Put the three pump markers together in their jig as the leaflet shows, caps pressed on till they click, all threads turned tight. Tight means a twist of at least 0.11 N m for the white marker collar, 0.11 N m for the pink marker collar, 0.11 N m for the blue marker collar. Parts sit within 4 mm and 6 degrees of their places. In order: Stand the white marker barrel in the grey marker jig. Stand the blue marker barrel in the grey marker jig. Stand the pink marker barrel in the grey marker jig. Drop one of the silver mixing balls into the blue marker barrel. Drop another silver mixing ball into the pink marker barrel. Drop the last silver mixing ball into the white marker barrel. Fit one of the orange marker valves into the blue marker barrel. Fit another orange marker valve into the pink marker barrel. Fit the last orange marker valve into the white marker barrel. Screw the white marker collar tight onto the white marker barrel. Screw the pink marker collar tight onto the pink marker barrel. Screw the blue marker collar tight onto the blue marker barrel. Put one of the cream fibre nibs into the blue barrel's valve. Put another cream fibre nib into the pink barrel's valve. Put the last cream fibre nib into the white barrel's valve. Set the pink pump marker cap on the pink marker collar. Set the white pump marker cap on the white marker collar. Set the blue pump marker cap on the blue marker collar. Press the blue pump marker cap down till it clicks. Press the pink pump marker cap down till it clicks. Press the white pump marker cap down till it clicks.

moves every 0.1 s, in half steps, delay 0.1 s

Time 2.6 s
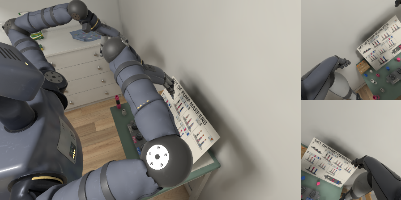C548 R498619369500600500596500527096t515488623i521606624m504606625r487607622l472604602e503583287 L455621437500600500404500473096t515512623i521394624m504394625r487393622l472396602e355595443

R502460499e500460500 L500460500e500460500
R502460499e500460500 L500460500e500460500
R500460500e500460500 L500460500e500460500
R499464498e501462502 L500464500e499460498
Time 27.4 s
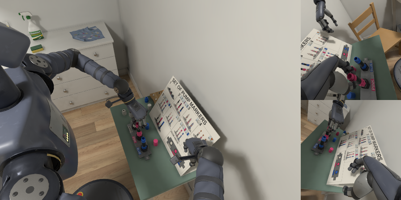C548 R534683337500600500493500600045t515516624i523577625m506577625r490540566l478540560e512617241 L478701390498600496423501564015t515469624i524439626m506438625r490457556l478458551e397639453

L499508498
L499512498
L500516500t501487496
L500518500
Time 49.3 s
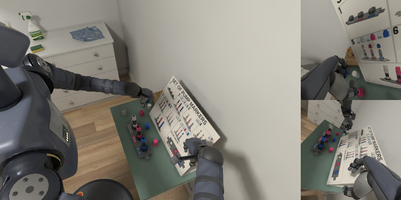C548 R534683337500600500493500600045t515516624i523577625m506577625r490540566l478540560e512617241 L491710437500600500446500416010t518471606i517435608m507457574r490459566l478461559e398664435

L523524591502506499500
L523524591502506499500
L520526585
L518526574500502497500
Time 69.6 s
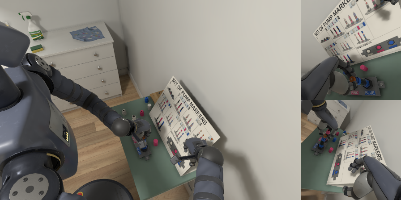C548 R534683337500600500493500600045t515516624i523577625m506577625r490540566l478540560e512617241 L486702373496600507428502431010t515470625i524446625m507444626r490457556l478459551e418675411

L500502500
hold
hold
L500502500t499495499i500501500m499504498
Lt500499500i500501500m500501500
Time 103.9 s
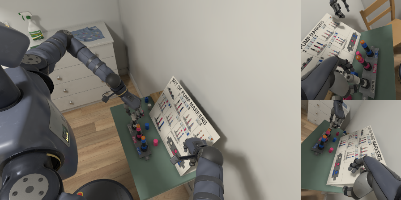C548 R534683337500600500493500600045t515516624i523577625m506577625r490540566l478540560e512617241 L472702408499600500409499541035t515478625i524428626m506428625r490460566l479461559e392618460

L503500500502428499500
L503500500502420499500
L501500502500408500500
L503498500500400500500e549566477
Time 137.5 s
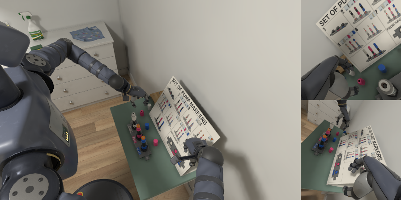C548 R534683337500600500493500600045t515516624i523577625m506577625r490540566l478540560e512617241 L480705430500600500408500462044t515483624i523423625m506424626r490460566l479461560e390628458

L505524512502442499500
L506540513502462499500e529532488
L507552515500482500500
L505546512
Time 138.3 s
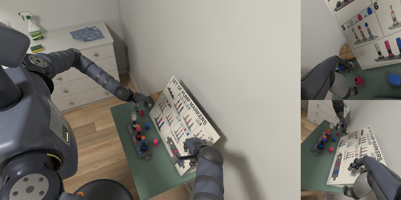C548 R534683337500600500493500600045t515516624i523577625m506577625r490540566l478540560e512617241 L481719433500600500428500431044t515483624i523423625m506424626r490460566l479461560e398639453

L500514497t500497500i500502500m500502500
L500530497t500494500i500505500m500506500
L499540498i500505500
L500540500t500495500i500505500m500506500
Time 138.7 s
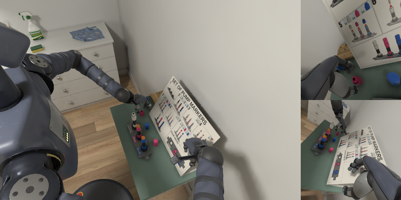C548 R534683337500600500493500600045t515516624i523577625m506577625r490540566l478540560e512617241 L481723433500600500427500431037t515479624i523426625m506427626r490460566l479461560e398641452

L500530500t500496500i500505500m500506500
L499518498t500496500i500505500m500506500
L498510501t500496500i500505500m500506500
Lt500496500i500505500m500506500
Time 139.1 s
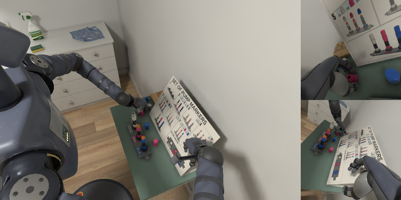C548 R534683337500600500493500600045t515516624i523577625m506577625r490540566l478540560e512617241 L481729433500600500427500431025t515474624i523433626m506435626r490460566l479461560e399644451

Lt500495500i500505500m500506500
Lt500501500i500506500m500501499
Li500506500
Lt500493498i500502499m500504498
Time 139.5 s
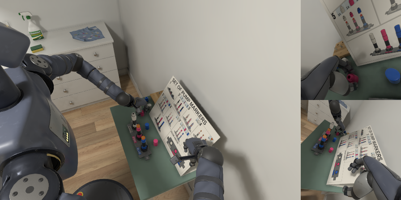C548 R534683337500600500493500600045t515516624i523577625m506577625r490540566l478540560e512617241 L481729433500600500427500431021t515474625i524438626m506438626r490460566l479461560e399644451

Lt501486497i499502498m500507498r500500498l500499498
L499496498t501487498i499501499m500505499r500500497l501500497
L502480496t501488497i499504499m500506498l501500497
L505460490m500507497r500500497l501500497e502482509
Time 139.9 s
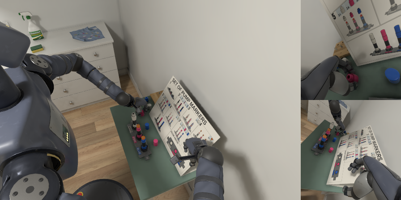C548 R534683337500600500493500600045t515516624i523577625m506577625r490540566l478540560e512617241 L481728433500600500427500431019t516472625i523437626m506438626r490460564l479461557e399644451

L511440472500502500500t500489497i499506498r500500497e511480509
L518428453500504500500m499508497r500500497l500500498e518486506
L523424441500506500500t500488497r500500497l500500498e527492501
L524424432500508500500t500487496l500500498e534496497
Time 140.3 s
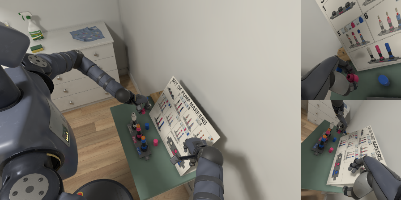C548 R534683337500600500493500600045t515516624i523577625m506577625r490540566l478540560e512617241 L484715426501600500426501433018t516472624i523438625m506439626r491460560l479461555e401641452

L517428428498508501500t500485496i499506498m500508497r500499497l500499498e539500493
L507434423498506501500m500509496e542504490
L492444417501506502500l500499499
L478456413501508502500r499499499l500499499
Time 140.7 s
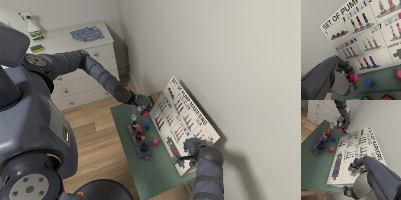C548 R534683337500600500493500600045t515516624i523577625m506577625r490540566l478540560e512617241 L487699409500600500423500437018t516472624i523438625m506439625r491459557l479460552e409641451

L469472421500506500500
L466488432500504500500
L474504451t499485496r500499499l500499499
L485514470
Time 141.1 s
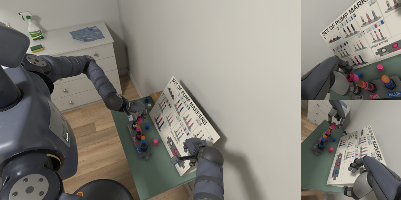C548 R534683337500600500493500600045t515516624i523577625m506577625r490540566l478540560e512617241 L480694393500600501420501440018t516472624i523438625m506439625r490458557l478459551e415646446

L492512488
hold
L500500500
hold
L500500500
L500504500505500503500e513496497
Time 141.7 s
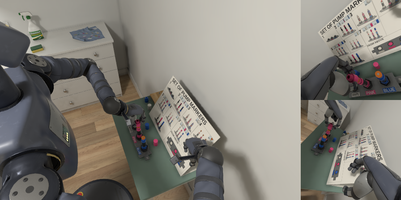C548 R534683337500600500493500600045t515516624i523577625m506577625r490540566l478540560e512617241 L479696390500600501420500440018t515472624i523438625m506439625r490458556l478458551e416648444

L500508500510500505500
L502510499507500505500
L502512499
L500512500
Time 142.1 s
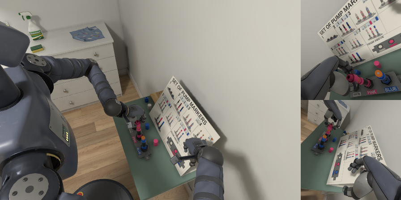C548 R534683337500600500493500600045t515516624i523577625m506577625r490540566l478540560e512617241 L479697391497600505420501440018t515472624i523438625m506439625r490458556l478458551e419648443

L498510501
L498508501
L500508500
L500508500
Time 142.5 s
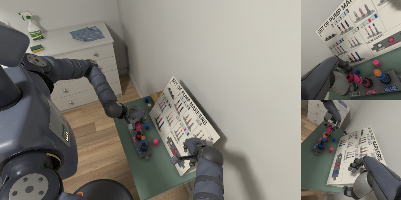C548 R534683337500600500493500600045t515516624i523577625m506577625r490540566l478540560e512617241 L479700391497600505420501440018t515472624i523438625m506439625r490458556l478458551e418649443

L500508500
L500508500
L499506498
hold
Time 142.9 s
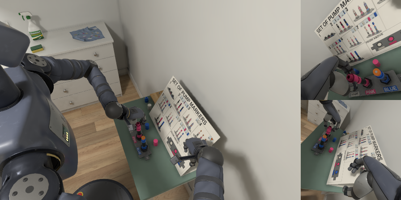C548 R534683337500600500493500600045t515516624i523577625m506577625r490540566l478540560e512617241 L479702391497600505420501440018t515472624i523438625m506439625r490458556l478458551e418650442

hold
L500502500500518500500t500482495i500507498m500511495r500499500
L500502500500542500500t500479493i499509497m499513494
L498502501500572500500t500478493e462446548
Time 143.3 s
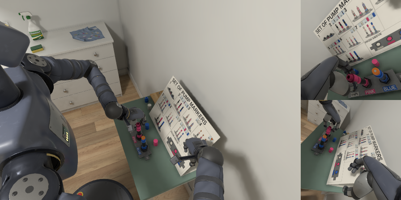C548 R534683337500600500493500600045t515516624i523577625m506577625r490540566l478540560e512617241 L479702390497600505417501444018t515472624i524438625m506439625r490458556l478458551e417649443

L498502501500596500500
L498502501500608500500
L497502500498608501500e467420539
L498502501497598500500
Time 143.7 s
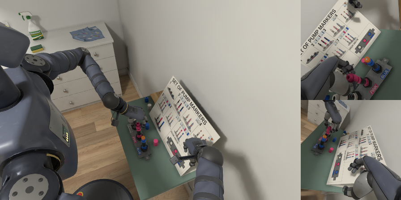C548 R534683337500600500493500600045t515516624i523577625m506577625r490540566l478540560e512617241 L479702390501600507400500507017t516471624i524439625m505440625r490457556l478458551e408636454

L498502501497586500500e514426520
L500502500497574500500
L501500502499560498500
L501500502500548500500
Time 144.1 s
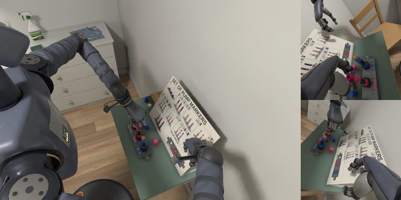C548 R534683337500600500493500600045t515516624i523577625m506577625r490540566l478540560e512617241 L478702390504600504425501567017t516471624i524439625m505440625r490457556l478458551e410619458

L501502502500542500500
L503502503500540500500e533472493
L503500503500542500500e507510496
L498502501500554500500e495544497
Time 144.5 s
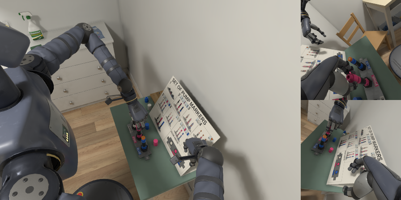C548 R534683337500600500493500600045t515516624i523577625m506577625r490540566l478540560e512617241 L479702391506600503451501587017t516471624i524439625m505440625r490457556l478458551e420609457

L498502501500566500500e503552492
L498502501498574501500
L500502500498588501500
L502502499500602500500
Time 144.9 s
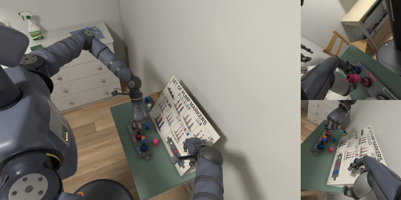C548 R534683337501600500493500600045t515516624i523577625m506577625r490540566l478540560e512617241 L479702391506600499496501600017t516471624i524439625m505440625r490457556l478458551e421618455

L502502499500608500500e586510456
L500502500500610500500
L500502500502612499500t499478493i499508498e582500445
L500502500503612500500
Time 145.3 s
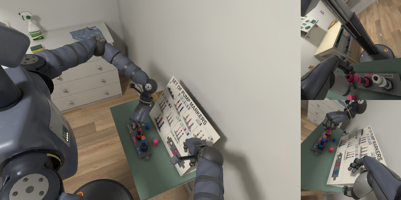C548 R534683337500600500493500600045t515516624i523577625m506577625r490540566l478540560e512617241 L479702390504600494568502573017t516471624i524439625m505440625r490457556l478458551e437621447

L501500502503610500500e571490442
L503502500503608500500
L503502500503592500500e546488455
L501500502502570499500
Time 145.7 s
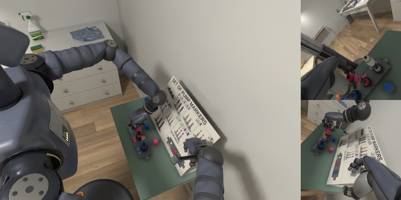C548 R534683337500600500493500600045t515516624i523577625m506577625r490540566l478540560e512617241 L478702390499600493600501500017t515471624i524439625m505440625r490457556l478458551e452619435

L501500502502540499500
L500502500502516499500
hold
hold
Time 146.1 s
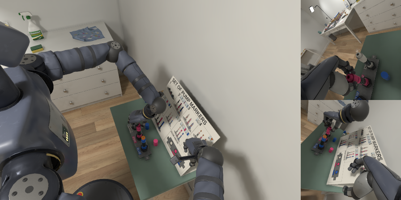C548 R534683337500600500493500600045t515516624i523577625m506577625r490540566l478540560e512617241 L479702390497600494594501467017t515471624i524439625m505440625r490457556l478458551e456618431

L500500500500498500500t498483495i499507498m500511495
L500500500500496500500t499493498i499503499m500504498
L500502500500486500500t500501500i500499500m500499500
L500500500502472499500t500502500i500498500m500498500e494500508
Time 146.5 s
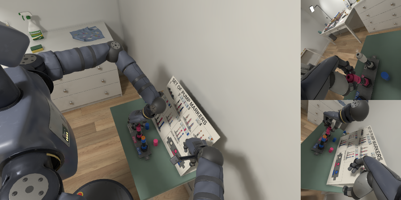C548 R534683337500600500493500600045t515516624i523577625m506577625r490540566l478540560e512617241 L479702390497600494595501469018t515472624i524438625m505439625r490457556l478458551e456618431

L500500500503440500500t500503500i500497500m500497500
L498500501504406499500t500503500i500496500m500496500e462510538
L498500501504392499500t500506500i500492500m500491500r500500503l500501501
L498500501503390500500t500504500m501493500r500501504l501502505e438506553
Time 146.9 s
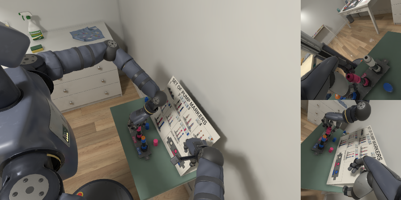C548 R534683337500600500493500600045t515516624i523577625m506577625r490540566l478540560e512617241 L479702390500600497598500522026t515476624i524434625m505434625r490457556l478458551e451619436

L497498500501390502500t500502500r500502507l500502504
L499498498503390503500r500501504l501501506e426498553
L500500497503388503500r500500503l500501504
L500498497501390502500r500500502l501501504e418492546
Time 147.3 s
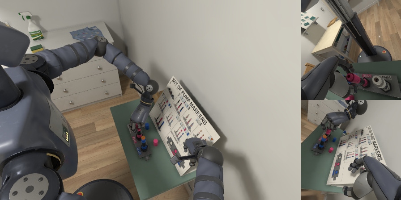C548 R534683337500600500493500600045t515516624i523577625m506577625r490540566l478540560e512617241 L479702390500600500549500587035t515479624i524428625m506429625r490459563l479460557e437620447

L500498500500394500500l500500502
L500498500500398497500r500500502e435474532
L499500498500416497500r500501501e459462522
L499498498499436498500r500501501
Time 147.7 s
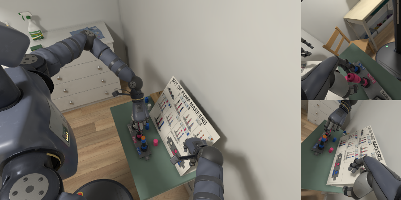C548 R534683337500600500493500600045t515516624i523577625m506577625r490540566l478540560e512617241 L479702391500600501473499596035t515479624i524428625m506429625r490459565l478461559e421617455

L500500497499446498500r500501501
L500500497500450500500e477504507
L497498497498448501500e453544506
L497500500500440500500e436574502
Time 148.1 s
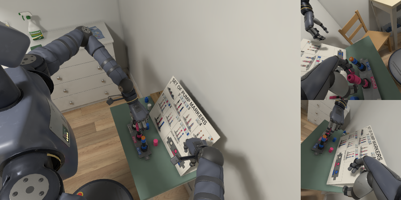C548 R534683337500600500493500600045t515516624i523577625m506577625r490540566l478540560e512617241 L479702390499600500437500578035t515479624i524428625m506429625r490460566l478461560e417613458

L500500503502436499500e439580494
L501500504502434499500
L503500503500422500500
L504500502500410500500
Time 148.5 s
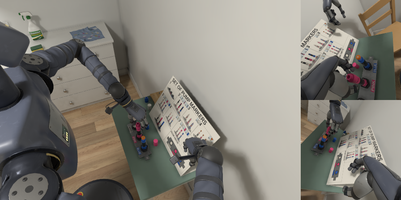C548 R534683337501600500493500600045t515516624i523577625m506577625r490540566l478540560e512617241 L478702390499600500408499539035t515479624i524428625m506429625r490460566l479461560e405628457

L503500500502400499500e517574464
L503500500502392499500
L502500499502404499500
L500500497502424499500e545556454
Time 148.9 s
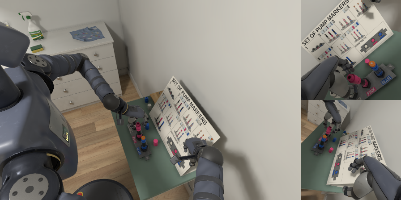C548 R534683337500600500493500600045t515516624i523577625m506577625r490540566l478540560e512617241 L479702391500600499406500465035t515479624i524428625m506429625r490460566l479461560e407644450

L500500497501454502500
hold
L500502500501498502500
hold
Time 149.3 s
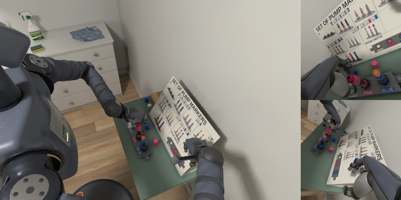C548 R534683337500600500493500600045t515516624i523577625m506577625r490540566l478540560e512617241 L479702390500600499420500440035t515479624i524428625m506429625r490460566l479461560e413652443

Lt500498500i500502500m500502500
Lt500494500i500505500m500505500
hold
Lt500495500i500505500m500505500
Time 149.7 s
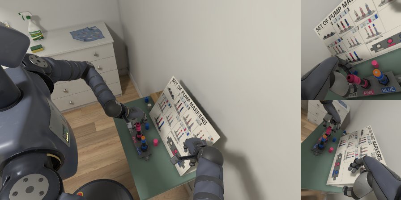C548 R534683337500600500493500600045t515516624i523577625m506577625r490540566l478540560e512617241 L479702391500600500420500440028t515475624i524432625m506432625r490460566l479461560e413652443

Lt500495500i500505500m500505500
Lt500495500i500505500m500505500
Lt500501500i500505500m500501500
Lt500498499i500501499m500502499
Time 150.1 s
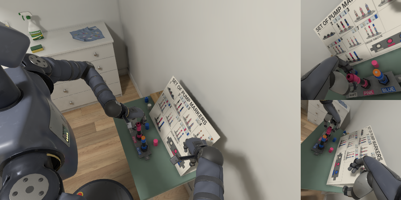C548 R534683337500600500493500600045t515516624i523577625m506577625r490540566l478540560e512617241 L479702391500600500420500440020t515472625i524437626m506436626r490460566l479461560e413652443

Lt501489497i499504499m500505498r500500499l500500499
Lt502480494i498506498m500508497r500500497l501500497
Lt502476493i498510497m500511496
L499500498500512500500t502478493r500500497l501499497
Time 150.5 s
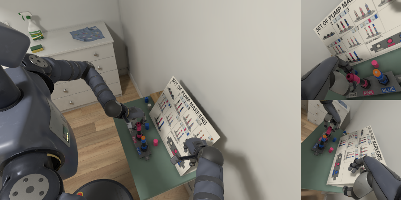C548 R534683337500600500493500600045t515516624i523577625m506577625r490540566l478540560e512617241 L479702391500600500420500440018t515470624i524437625m506436625r490460564l479461558e413652443

L499500498500530500500t502479493m499511495r500500497
L500500500500560500500i498511496r500500497l500500498
L498500501500590500500r500500497l500500498e456428553
L497500500498604501500
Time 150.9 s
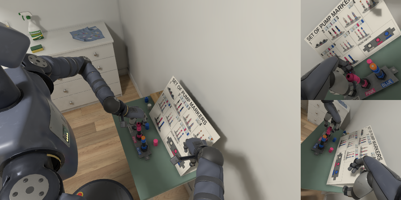C548 R534683337500600500493500600045t515516624i523577625m506577625r490540566l478540560e512617241 L479702390500600501405500470017t515470624i524438625m505437625r490460561l479460555e409647447

L497500500498606501500r500499497l500499498
L500500500497598500500
L500500500497584500500e515432521
L500500500499576498500t501479493r499499499l500499498
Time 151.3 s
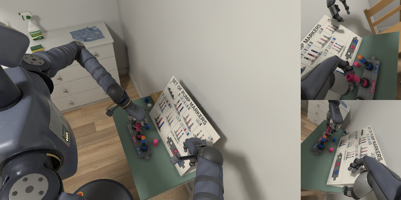C548 R534683337500600500493500600045t515516624i523577625m506577625r490540566l478540560e512617241 L478702390499600500410499543017t515470624i524438625m505437625r491459558l479459553e404631456

L500500500499570498500e549432508
L501500502498562501500
L503500503500556500500r500499499
L503500500500556500500
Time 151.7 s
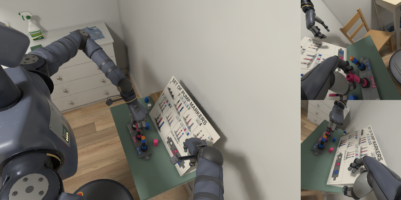C548 R534683337500600500493500600045t515516624i523577625m506577625r490540566l478540560e512617241 L478702390500600500442499581017t515470624i524438625m505437625r490458557l478458551e413617458

L500500500500566500500e519530489
L499500498500582500500
L497500500498594501500
L500500500498602501500
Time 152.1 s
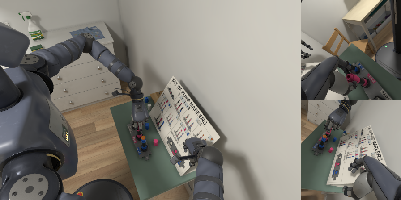C548 R534683337501600500493500600045t515516624i523577625m506577625r490540566l478540560e512617241 L478702391500600501492499600017t515470624i524438625m505437625r490458556l478458551e419620456

L502500499500608500500
L499500498500610500500e587504451
L500500500502610499500
L498500501503610500500
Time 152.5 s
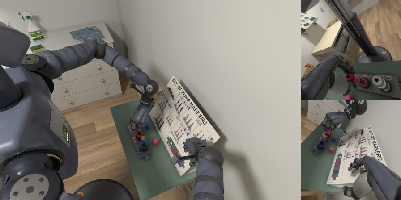C548 R534683337500600500493500600045t515516624i523577625m506577625r490540566l478540560e512617241 L478702390500600499567501575017t515470624i524438625m505437625r490458556l478458551e435624447

L498500501503610500500e569492446
L501500502502612499500e568472447
L501500502502604499500t500479493m501510497r500499500
L501500502503584500500
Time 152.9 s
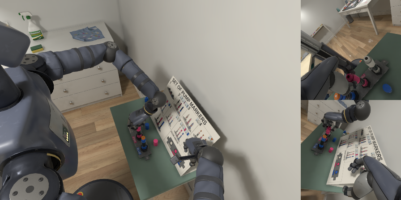C548 R534683337500600500493500600045t515516624i523577625m506577625r490540566l478540560e512617241 L478702391500600499600500501017t515470624i524438625m505437625r490458556l478458551e450621436

L501500502503558500500e525486476
L500500503502528499500
hold
L500500500500500500500
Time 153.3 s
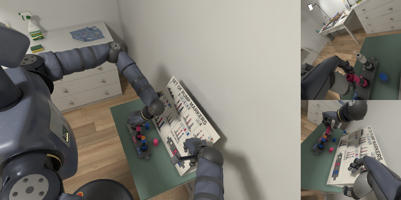C548 R534683337500600500493500600045t515516624i523577625m506577625r490540566l478540560e512617241 L478702391500600500594500467017t514470624i524438625m507436626r490457556l478458551e456618430

hold
hold
Lt501487496i499506498m499507497
L500500500500496500500t500498500i500501500m500501500
L500500500500488500500t500501500i500499500m500499500
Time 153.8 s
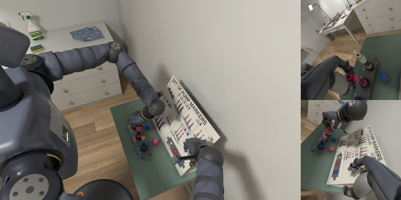C548 R534683337500600500493500600045t515516624i523577625m506577625r490540566l478540560e512617241 L478702391500600500594500467017t514470624i524438625m507436626r490457556l478458551e456618430

L498500501500472500500t500502500i500497500m501497500
L497500500500438500500t500503500i500496500m500496500
L499500498500406500500t501505500i500494500m500494500r500501501l500501501e459514538
L500500500500392500500t501506500i500494500m500494500r500500503
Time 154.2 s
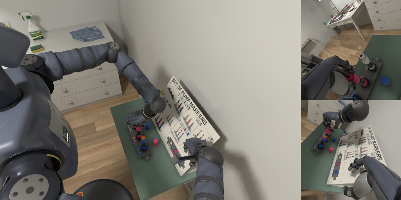C548 R534683337500600500493500600045t515516624i523577625m506577625r490540566l478540560e512617241 L478702391500600500600500492023t513473625i524435625m507433626r490457556l478458551e453620433

L498500501499390498500t501504500i500495500m500497499r500501504l500502505e439508552
L498500501499390498500t501502500l500501504
L499500498500390500500r500503504l501502504e421504555
L499500498500390500500r500502504l501501503
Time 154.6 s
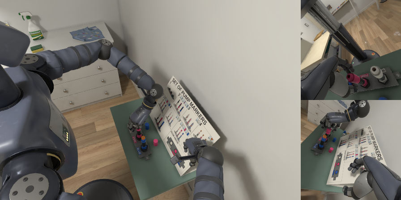C548 R534683337500600500493500600045t515516624i523577625m506577625r490540566l478540560e512617241 L478702391500600501574500568034t514478625i524429625m507428625r490458560l478460555e440622444

L502500499499390498500r500502503l501501503e413490549
L500500500499388498500r500500502
L500498500500392497500r500500502e429470534
L499498498500412497500l500499501
